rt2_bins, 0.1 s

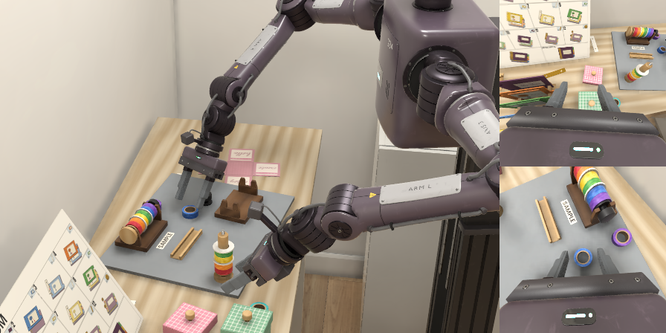R 555 -173 55, 37 40 -84, 74 -67 0, 55. L 463 338 208, 64 -30 -71, -44 -90 -1, 58. Base. Camera 518 1576 1171, -5 -86 -50, -100 6 1

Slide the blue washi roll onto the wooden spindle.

0 128 128 123 128 128 128 127 128 128 128 128 128 128 120 128 128 128
